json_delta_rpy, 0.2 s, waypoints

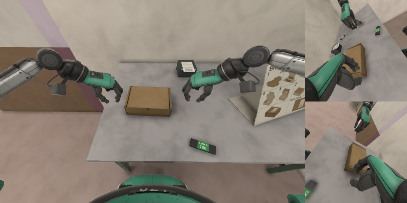R 418 -166 967, 0 0 -100, 34 94 0, 23, tips 15 28 124, 24 66 125, 7 66 125, -10 40 66, -21 39 60. L 418 168 963, 0 0 -100, -34 94 0, 24, tips 15 -28 124, 24 -66 126, 6 -66 125, -10 -40 66, -21 -39 59. Base. Head 0 46. Camera 121 0 1320, 63 0 -78, 0 -100 0

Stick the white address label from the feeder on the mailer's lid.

{"right": {"position": {"x": 30.2, "y": 8.7, "z": 5.6}, "rotation": {"roll": 4.1, "pitch": -5.0, "yaw": -6.9}, "thumb": {"thumb_x": 0.1, "thumb_y": -0.2, "thumb_z": 0.0}, "index": {"index_x": -0.2, "index_y": 0.5, "index_z": 0.1}, "middle": {"middle_x": 0.0, "middle_y": -0.2, "middle_z": -0.1}, "ring": {"ring_x": -0.1, "ring_y": 0.7, "ring_z": -0.4}, "little": {"little_x": 0.3, "little_y": 0.0, "little_z": 0.1}}, "left": {"position": {"x": 0.0, "y": 0.1, "z": -0.1}, "thumb": {"thumb_x": 0.1, "thumb_y": 0.2, "thumb_z": 0.0}, "index": {"index_x": 0.0, "index_y": -0.1, "index_z": 0.0}, "middle": {"middle_x": 0.0, "middle_y": -0.2, "middle_z": 0.1}, "ring": {"ring_x": 0.1, "ring_y": -0.1, "ring_z": 0.6}, "little": {"little_x": 0.3, "little_y": 0.0, "little_z": 0.0}}, "base": {"forward": 0.0, "left": 0.2, "turn_left": 0.0}}
